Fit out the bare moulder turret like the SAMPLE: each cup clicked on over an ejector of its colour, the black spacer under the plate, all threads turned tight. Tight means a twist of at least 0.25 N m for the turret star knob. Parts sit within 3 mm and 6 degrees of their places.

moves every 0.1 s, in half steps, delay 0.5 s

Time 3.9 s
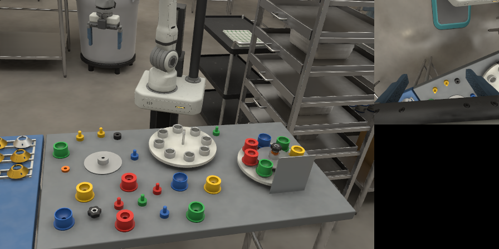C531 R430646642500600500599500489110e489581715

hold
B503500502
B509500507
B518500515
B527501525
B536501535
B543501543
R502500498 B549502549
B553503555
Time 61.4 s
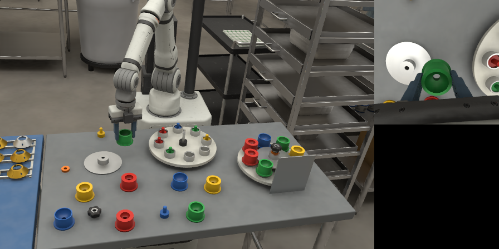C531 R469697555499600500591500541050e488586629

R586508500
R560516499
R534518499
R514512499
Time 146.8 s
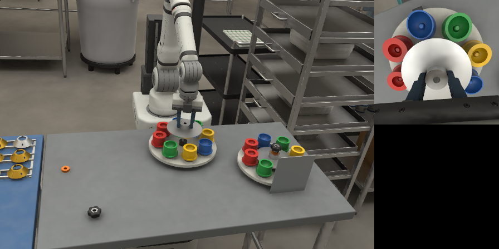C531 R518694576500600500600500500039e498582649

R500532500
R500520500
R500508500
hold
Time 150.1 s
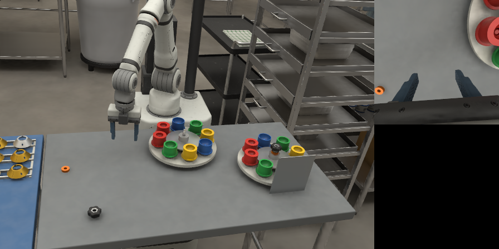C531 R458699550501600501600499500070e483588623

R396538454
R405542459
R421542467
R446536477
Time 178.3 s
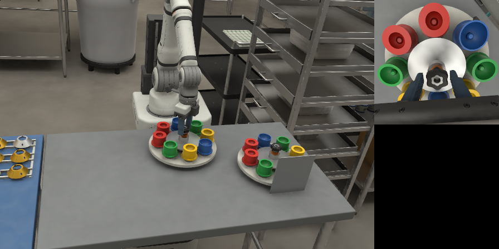C531 R518699576500600500530500595049e498582646

R500498500498408500500
R500498502500450500500
hold
hold
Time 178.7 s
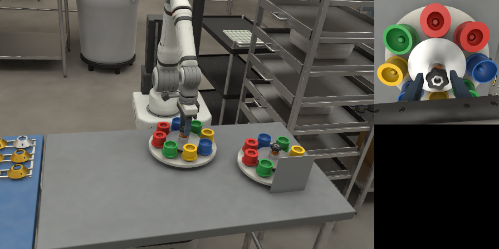C531 R518699576500600500452500588049e499582646

hold
R500500500500502500476
hold
hold
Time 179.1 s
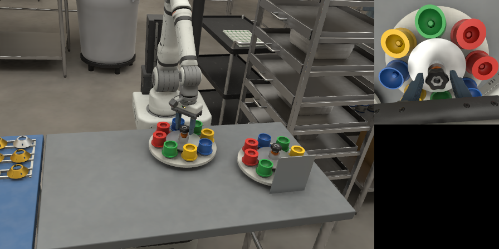C531 R518699576500600500414500552049e498582646

hold
hold
hold
R502500498500524500500
R502500498500566500500
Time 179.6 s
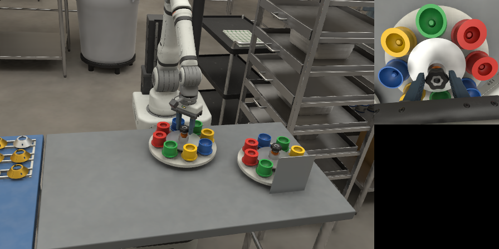C531 R518699576500600500415500552041e498582646

R502500498500600500500
R502500498500614500500
R502500498500618500500
R502500498500618500500
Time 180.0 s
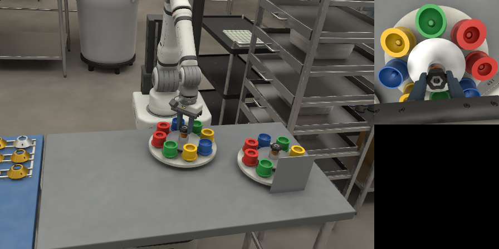C531 R518699576500600500417500556035e498582646

R502500498500618500500
R502500498500618500500
R502500498500618500500
R502500498500618500500
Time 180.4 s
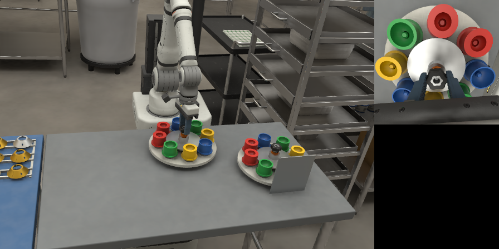C531 R518699576500600500476500597035e498582646

R502500498500618500500
R502500498500618500500
R500500498500618500500
R500500498500618500500
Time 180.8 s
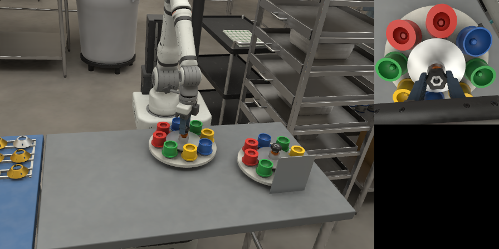C531 R518699576500600500545500589035e498582646

R500500496500618500500
R500500496500618500500
R500500496500618500500
R500500498500618500500
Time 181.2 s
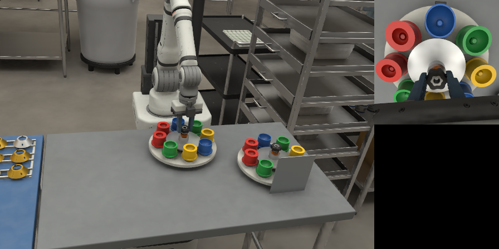C531 R518699577500600500598500519035e498582646

R500500498500618500500
R500500498500618500500
R500500498500616500500
R500500498500616500500
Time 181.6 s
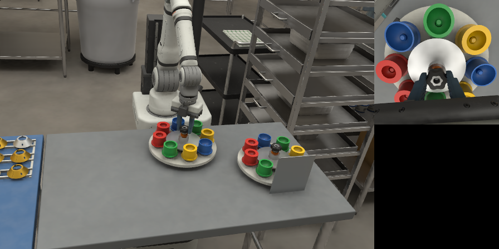C531 R518699576500600500582500442035e498582646

R500500498500616500500
R500500498500618500500
R500500498500618500500
R500500498500616500500
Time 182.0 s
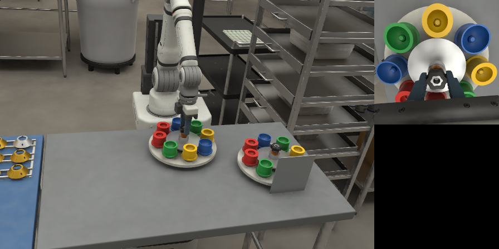C531 R518699576500600500515500401035e498582646

R500500498500592500500
R500500498500550500500
hold
hold
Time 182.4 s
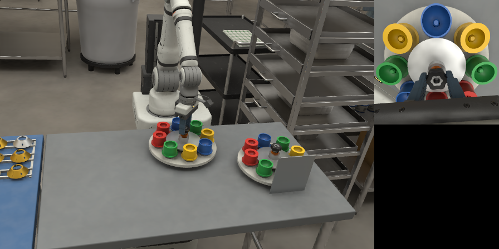C531 R518699576500600500439500421035e499582646

hold
R500500498500498500515
hold
hold
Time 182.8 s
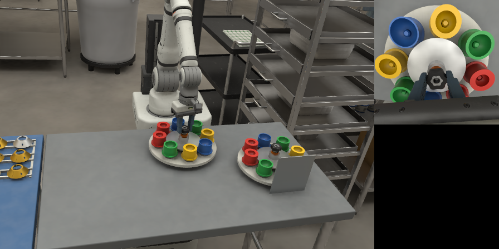C531 R518699576500600500412500453035e499582646

hold
R500500502
hold
R500500500500476500500
R500500500500434500500
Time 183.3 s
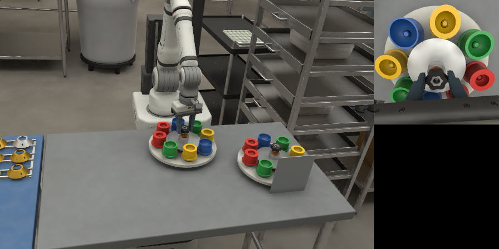C531 R518699576500600500412500453049e499582646

R500500500500400500500
R500500500500386500500
R500498500500384500500
R500500500500384500500
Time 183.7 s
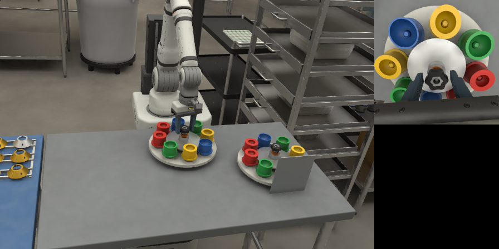C531 R518699576500600500412500452050e499582646

R500500500500384500500
R500500502500384500500
R500500502500384500500
R500500500500384500500
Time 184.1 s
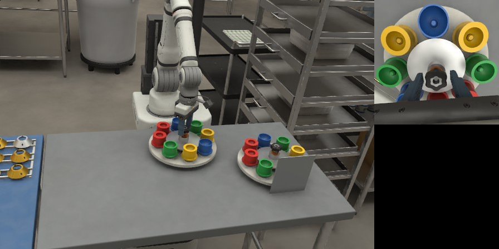C531 R518699576500600500462500408050e499582646

R500500500502384500500
R500500500502384500500
R500500500500384500500
R500498500500384500500
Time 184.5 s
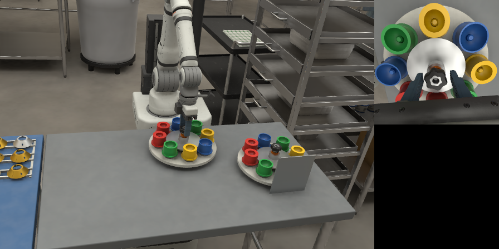C531 R518699576500600500540500408050e499582646

R500498500500384500500
R500500500500384500500
R500500500500384500500
R500500500500384500500
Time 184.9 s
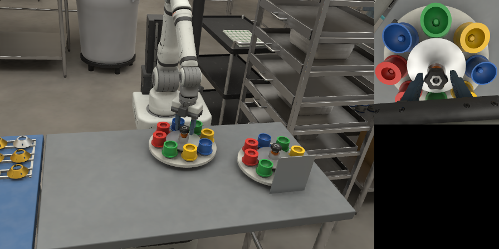C531 R518699576500600500597500475050e499582646

R500500500500384500500
R500500500500384500500
R498500500500384500500
R500500500500384500500
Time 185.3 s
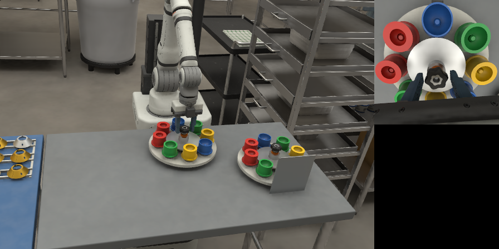C531 R518699576500600500585500553050e499582646

R500500500500384500500
R500498500498384500500
R500498500498384500500
R500500500500384500500
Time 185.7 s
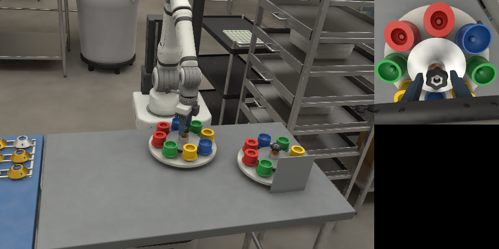C531 R518699576500600500521500598050e499582646

R500500500500408500500
R500500500500450500500
hold
hold
